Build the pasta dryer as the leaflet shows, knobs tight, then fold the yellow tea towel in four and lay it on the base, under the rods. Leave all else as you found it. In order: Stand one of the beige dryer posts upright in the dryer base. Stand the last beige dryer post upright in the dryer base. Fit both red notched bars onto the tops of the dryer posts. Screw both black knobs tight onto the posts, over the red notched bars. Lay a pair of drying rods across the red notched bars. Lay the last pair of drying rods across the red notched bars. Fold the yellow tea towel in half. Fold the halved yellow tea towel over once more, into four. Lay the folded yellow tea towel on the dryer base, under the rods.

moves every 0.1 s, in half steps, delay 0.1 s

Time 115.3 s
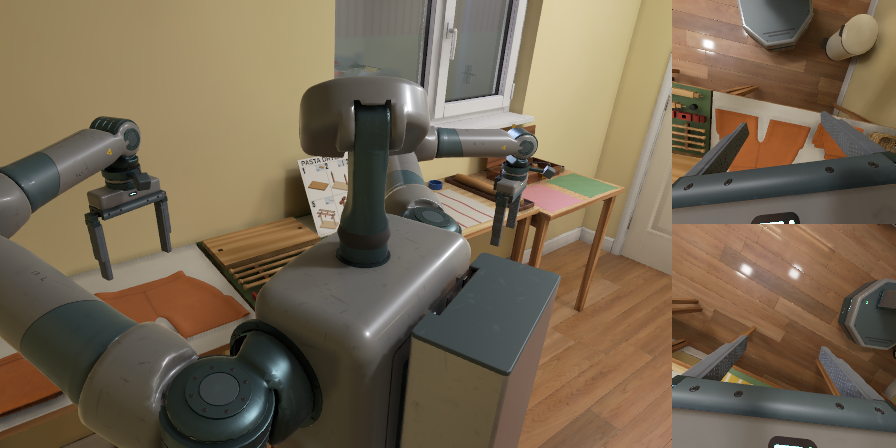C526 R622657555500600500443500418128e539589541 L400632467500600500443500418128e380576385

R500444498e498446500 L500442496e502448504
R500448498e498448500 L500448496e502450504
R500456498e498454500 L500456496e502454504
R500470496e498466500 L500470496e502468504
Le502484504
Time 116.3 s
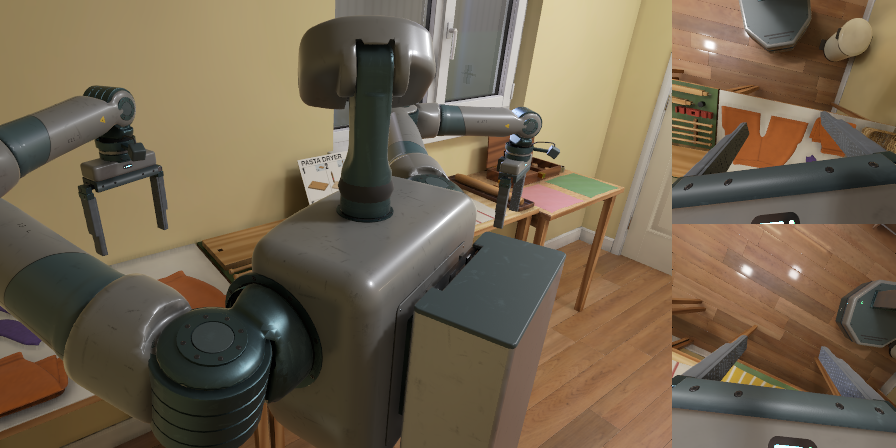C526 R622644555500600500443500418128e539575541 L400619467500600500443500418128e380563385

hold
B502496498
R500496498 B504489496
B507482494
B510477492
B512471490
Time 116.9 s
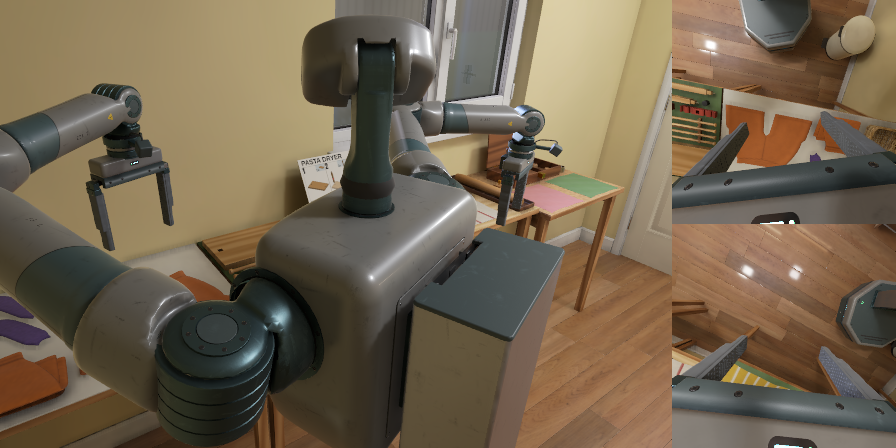C526 R626644559500600500442500419128e542575545 L402619474500600500442500419128e381563391

B514465488
B516460486
B518456484
B520451483
B522447482
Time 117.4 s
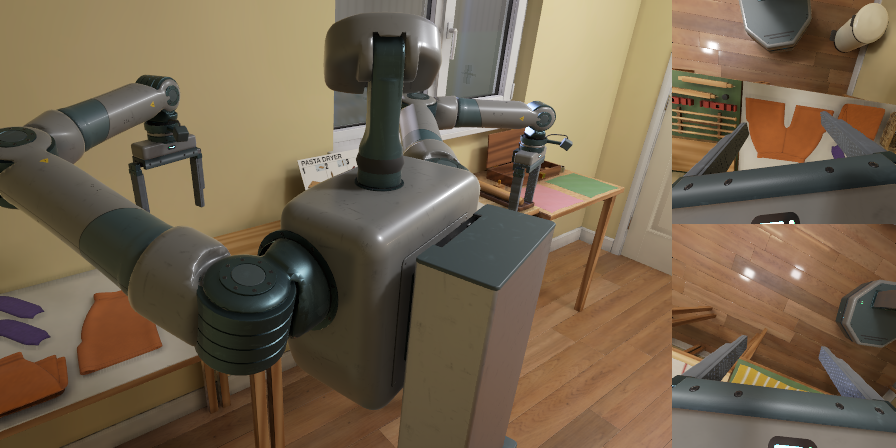C526 R640644575500600500438500422128e555575563 L413619501500600500438500422128e387563417

B523443480
B523440479
B524438478
B525437478
B526435477
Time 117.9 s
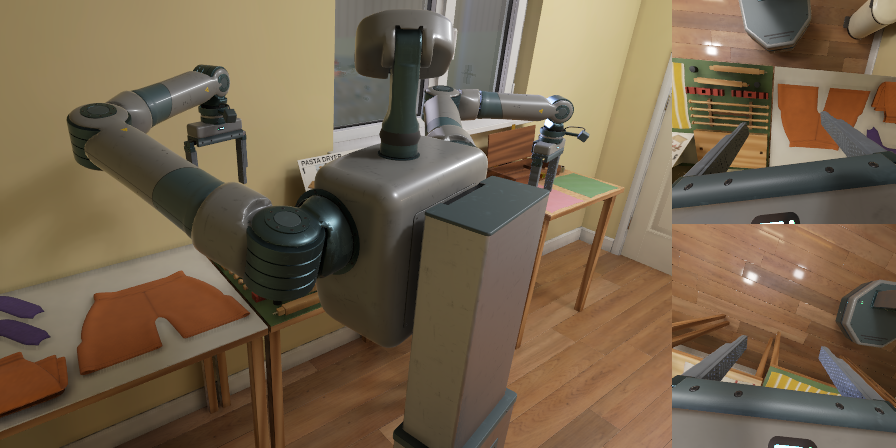C526 R663644598500600500432500427128e577575592 L431619542500600500432500427128e399562459

B526434477
B526434477
B526435477
B526437477
B525439478
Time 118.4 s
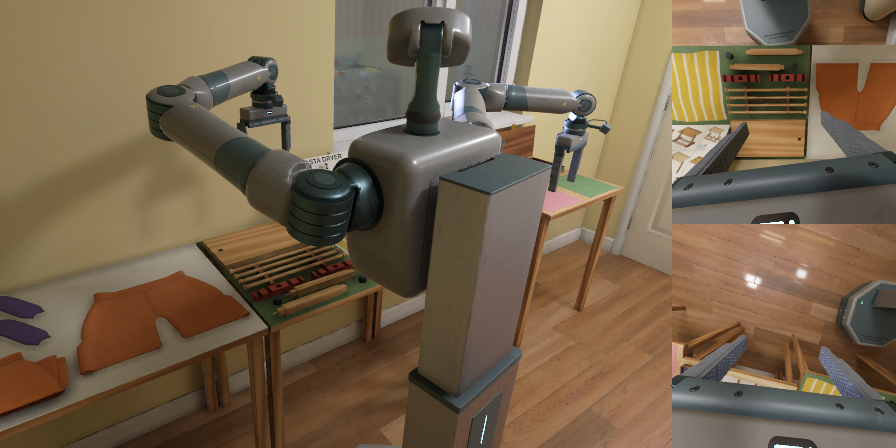C526 R691644621500600500426500433128e604574623 L455619585500600500426500433128e416562505

B523441479
B522444481
B521447482
B520451483
B518456484
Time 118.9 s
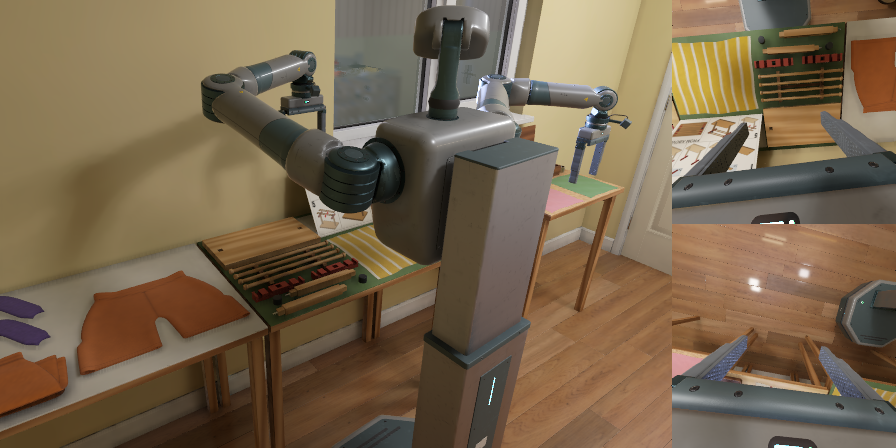C526 R717644640500600500421500438128e631574648 L479619621500600500421500438128e434562544

B516462486
B513467488
B511472490
B509478492
B507484495
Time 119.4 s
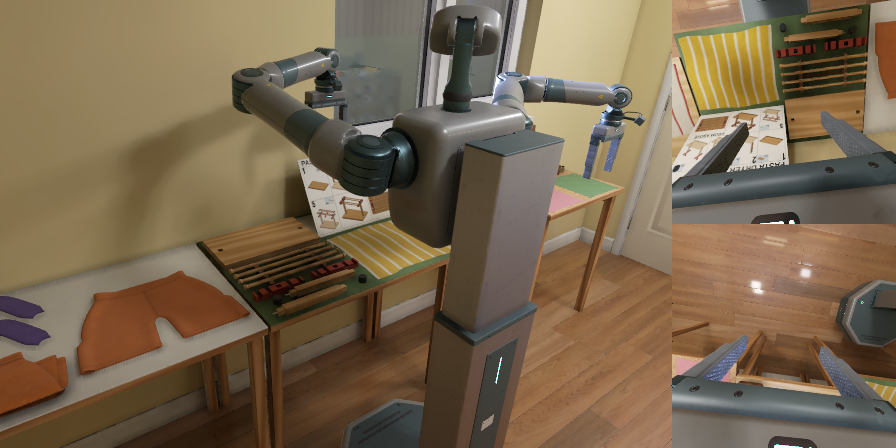C526 R733644649500600500418500442128e649574663 L495619642500600500418500442128e447562569

B504490497
hold
hold
hold
E509502
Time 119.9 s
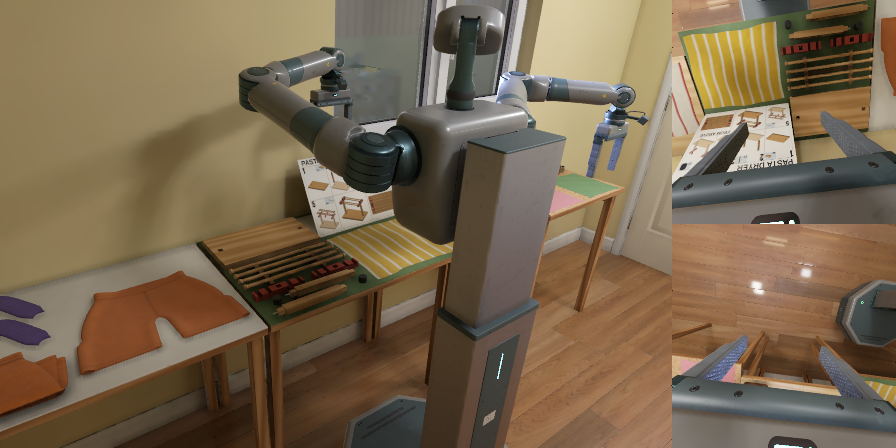C526 R736644651500600500418500443128e653574667 L498619646500600500418500443128e450562575

E533505
E566511
E599516
E624521
E636523
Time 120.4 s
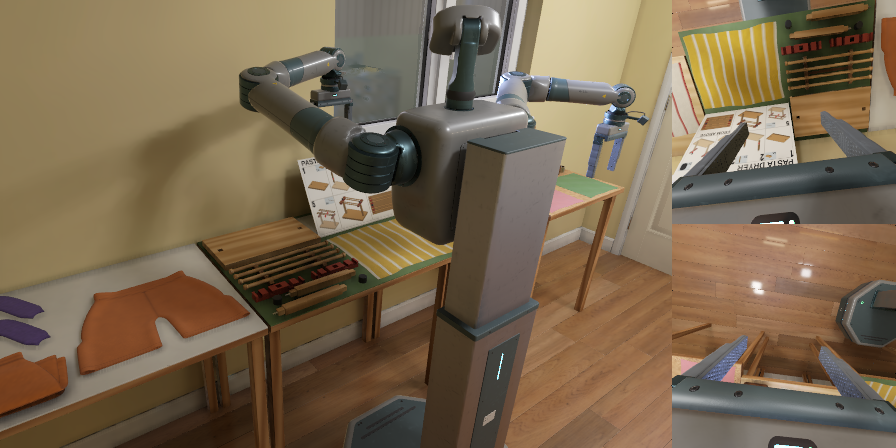C526 R737644652500600499418500443128e654574666 L498619646500600500418500443128e451563575

E633522
E615519
E583514
hold
hold
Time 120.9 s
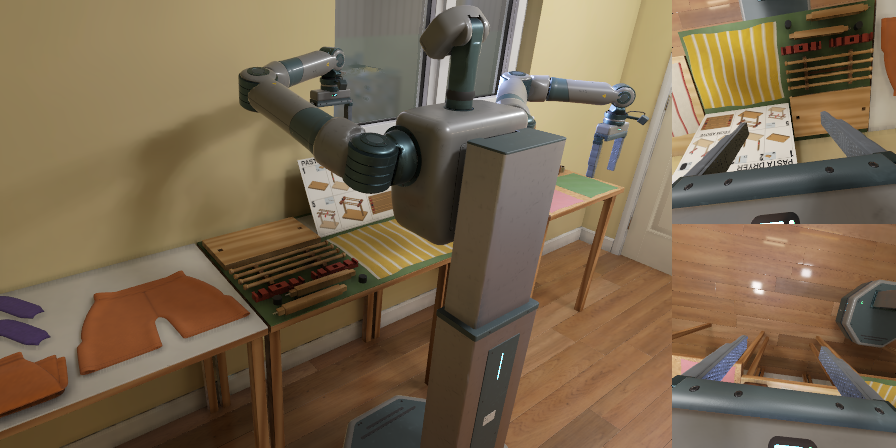C526 R736644651500600500418500443128e653574666 L498619646500600500418500443128e450562575

hold
hold
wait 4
L504500495500500497500
L511504493500498494500
L521508491499496486500
